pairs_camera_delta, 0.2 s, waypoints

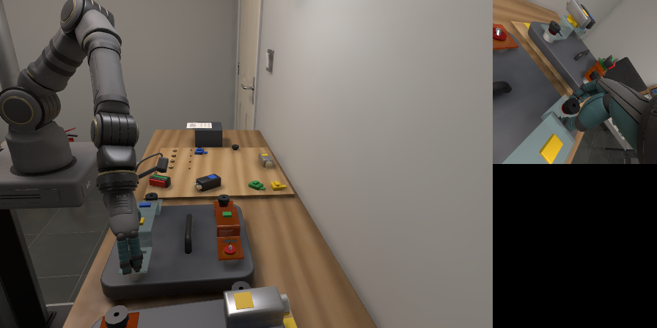R -194 158 501, -6 90 42, 30 42 -86, 33, tips 13 17 105, 20 62 105, 6 62 105. Base. Camera 424, 5 -91 -40

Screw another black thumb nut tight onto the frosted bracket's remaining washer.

position x=+3 y=-4 z=-3 rotation rx=+0.9 ry=-33.6 rz=-15.6 grip=-1 thumb thumb_x=+1 thumb_y=+1 thumb_z=+0 index index_x=+0 index_y=+0 index_z=+0 middle middle_x=-1 middle_y=+0 middle_z=+0 | base forward=+0 left=-1 turn_left=+0.0
